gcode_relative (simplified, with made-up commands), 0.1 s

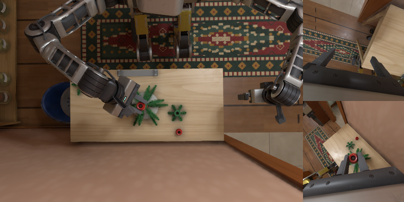R 481 -117 1083, 32 49 -81, 84 -55 0, 26. L 476 318 923, 0 0 -100, 0 -100 0, 110. Camera 478 -62 1836, -1 -2 -100, 7 100 -3

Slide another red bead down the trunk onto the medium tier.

T1 G91 G1 X-0.1 Y-0.1 Z-18.4 A0.0 B0.0 C0.0 S0.0
